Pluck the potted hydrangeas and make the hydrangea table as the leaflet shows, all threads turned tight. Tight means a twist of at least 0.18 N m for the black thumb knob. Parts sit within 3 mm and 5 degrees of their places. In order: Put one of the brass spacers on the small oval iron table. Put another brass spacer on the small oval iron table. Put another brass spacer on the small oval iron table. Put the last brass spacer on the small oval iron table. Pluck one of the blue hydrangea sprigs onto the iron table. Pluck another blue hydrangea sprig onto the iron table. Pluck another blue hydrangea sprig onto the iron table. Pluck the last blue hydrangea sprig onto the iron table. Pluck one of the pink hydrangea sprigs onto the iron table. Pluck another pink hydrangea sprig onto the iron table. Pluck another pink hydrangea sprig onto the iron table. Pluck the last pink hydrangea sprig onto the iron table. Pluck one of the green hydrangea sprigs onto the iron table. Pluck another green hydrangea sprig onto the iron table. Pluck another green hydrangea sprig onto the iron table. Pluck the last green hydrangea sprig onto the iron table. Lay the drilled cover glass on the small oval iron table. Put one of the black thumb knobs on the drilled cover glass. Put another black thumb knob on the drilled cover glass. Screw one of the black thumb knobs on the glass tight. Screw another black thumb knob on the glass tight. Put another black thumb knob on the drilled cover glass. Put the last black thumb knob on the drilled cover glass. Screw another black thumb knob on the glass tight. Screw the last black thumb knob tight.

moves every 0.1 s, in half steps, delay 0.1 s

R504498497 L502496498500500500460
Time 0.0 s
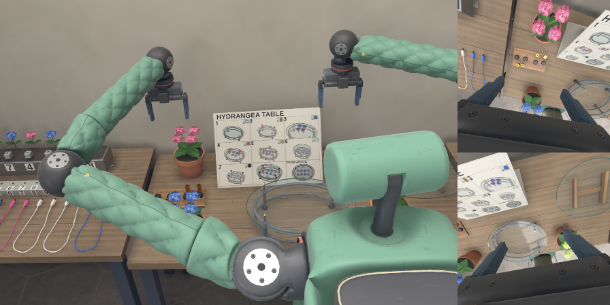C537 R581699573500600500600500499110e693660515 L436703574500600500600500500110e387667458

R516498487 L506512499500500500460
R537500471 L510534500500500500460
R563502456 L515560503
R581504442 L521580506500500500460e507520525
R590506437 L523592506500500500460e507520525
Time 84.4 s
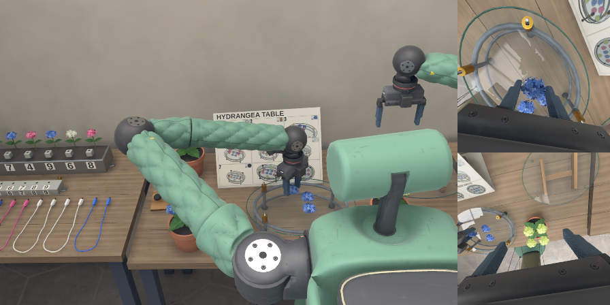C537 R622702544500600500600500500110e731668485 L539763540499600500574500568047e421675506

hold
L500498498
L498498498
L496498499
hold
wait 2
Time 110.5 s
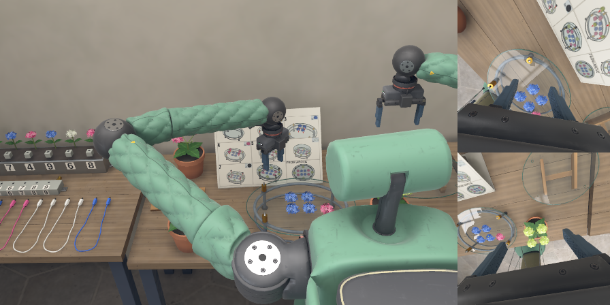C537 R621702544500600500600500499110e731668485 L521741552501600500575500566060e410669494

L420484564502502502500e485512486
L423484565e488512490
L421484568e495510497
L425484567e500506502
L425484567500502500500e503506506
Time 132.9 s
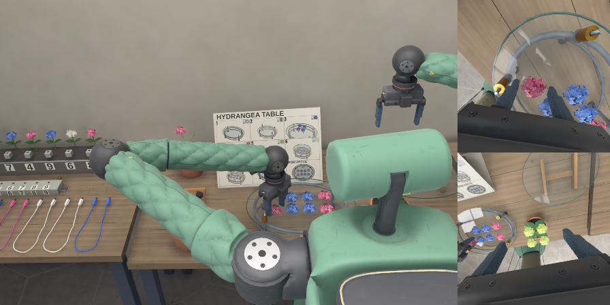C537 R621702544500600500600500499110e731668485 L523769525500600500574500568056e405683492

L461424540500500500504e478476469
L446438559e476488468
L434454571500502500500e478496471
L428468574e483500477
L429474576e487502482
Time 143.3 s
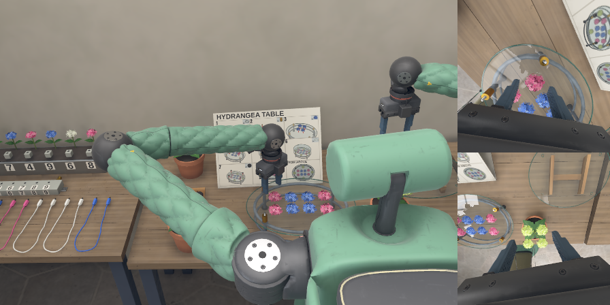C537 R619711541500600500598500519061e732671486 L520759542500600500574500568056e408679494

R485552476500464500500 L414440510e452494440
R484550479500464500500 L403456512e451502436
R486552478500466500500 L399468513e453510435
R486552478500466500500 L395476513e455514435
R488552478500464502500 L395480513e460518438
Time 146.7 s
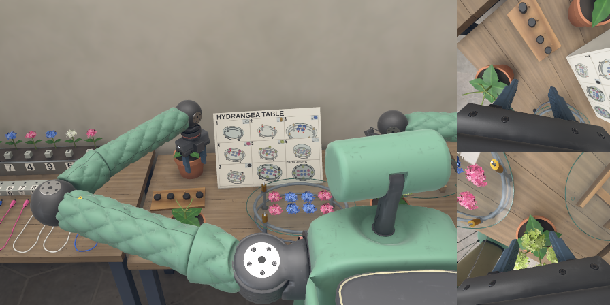C537 R613748530500600500572500569060e732689489 L456740551500600500574500568060e380684450

R502496498500500500497
hold
R502498498500500500497
hold
R502498498500500502497
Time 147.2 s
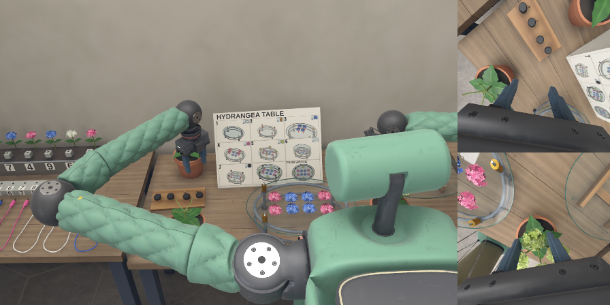C537 R613748530501600500572500569051e732689489 L456740551500600500574500568060e380684450

hold
R502498498500500500497
hold
hold
hold
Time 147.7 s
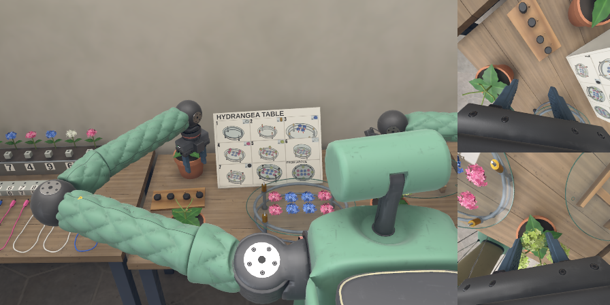C537 R613748530500600500572500569047e732689489 L456740551500600500574500568060e380684450

hold
R502490498
R502480498
R498462498
R489452498
R455460500e461478542
R421478500e434480569
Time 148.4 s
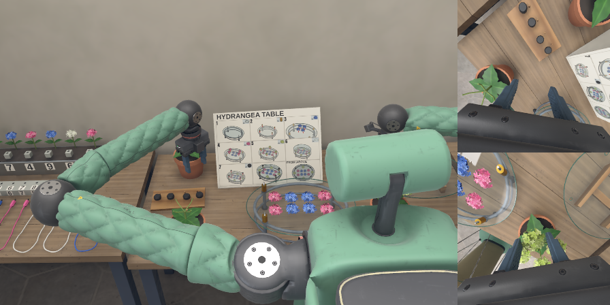C537 R612741530500600500572500569047e731686490 L456740551500600500574500568060e380684450

R403498502e416492583
R397510503e413496581
R400518500
R404522498500502502500
R404522499
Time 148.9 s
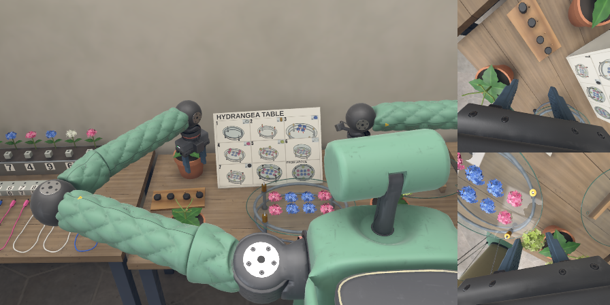C537 R586741532501600500572500569047e710682510 L456740551500600500574500568060e380684450

R400526500e400510563
R403524502
R405524501
R405524501
R402526500500502500500
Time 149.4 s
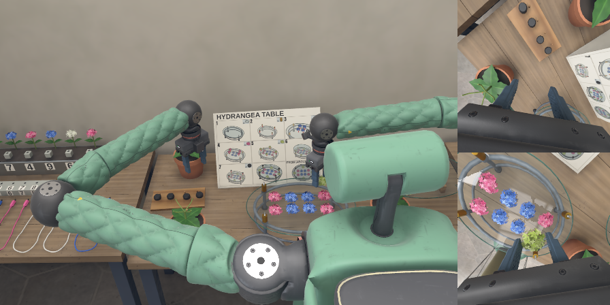C537 R559749532500600500573500569047e685685525 L456740551500600500574500568060e380684450

R400526500
R403524502e396516533
R405524501
R402524500502500502500
R402524500
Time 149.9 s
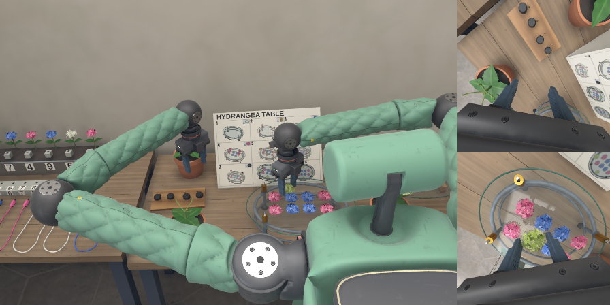C537 R531756533501600499573500568047e657689535 L456740551500600500574500568060e380683450

R407522501
R425518500500502502500
R449512499
R473504499
hold
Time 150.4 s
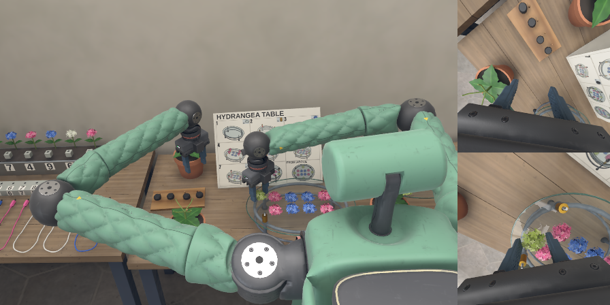C537 R509763534500600500574500567047e634693538 L456740551500600500574500568060e380683450

hold
hold
R502512500
R504528499
R504532499
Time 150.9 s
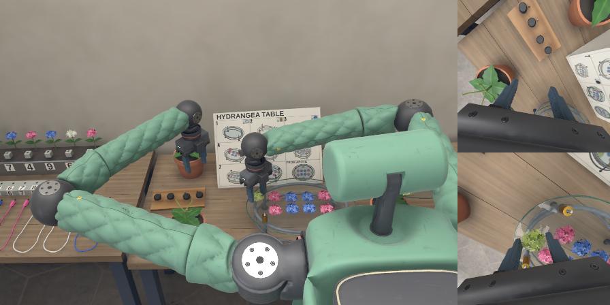C537 R508764534500600500574500567047e633694539 L456740551500600500574500568060e380683450

R502526498
R502520498
R502514498
R502506498
hold
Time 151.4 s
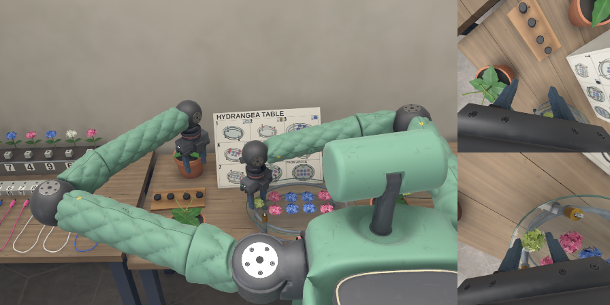C537 R508771534500600500574500567047e633699539 L456740551500600500574500568060e380683450

hold
R502498498500500500509
hold
hold
hold
R504482497
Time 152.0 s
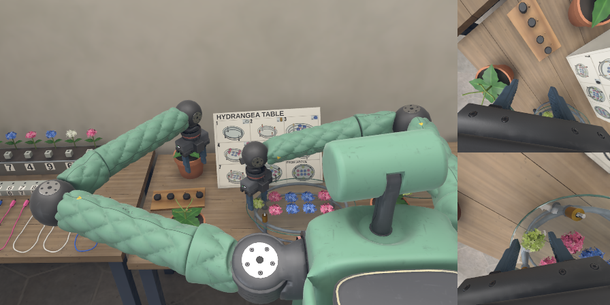C537 R508772534500600500574500567056e633699539 L456740551500600500574500568060e380683450

R504454497
R518432497e508466499
R543420492e534454496
R571428487500498500504e560466493
R590442483e579478489
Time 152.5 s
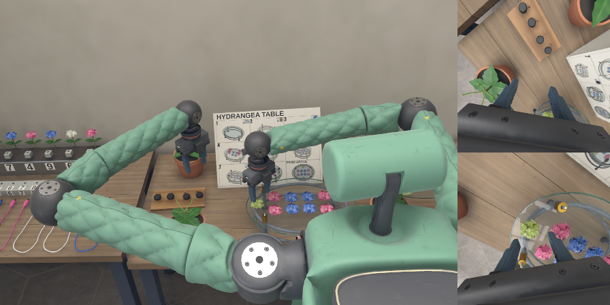C537 R512760533500600500574500567056e638691538 L456740551500600500574500567060e380683450

R600456481e591484485
R602470481e590490481
R606474480e595494476
R604478481e595496472
R604480481e596498468
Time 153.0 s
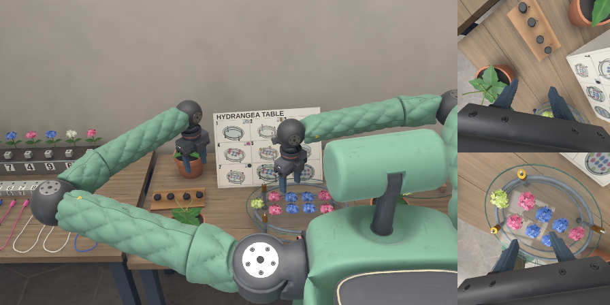C537 R539749529500600500573500568060e665685533 L456740551500600500574500568060e380683450

R606480480e597498462
R606480480500498500500e598498455
R609480482
R605478483
R606480480
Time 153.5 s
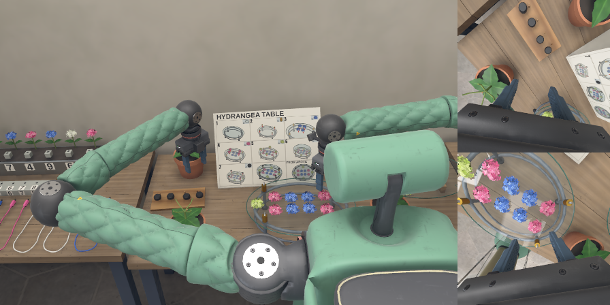C537 R567744524499600501573500569060e694683520 L456740551500600500574500568060e380684450

R608480480e595504433
R608480480500498498500e592500428
R606480480e587500423
R605482483e585510419
R595482484e575512423
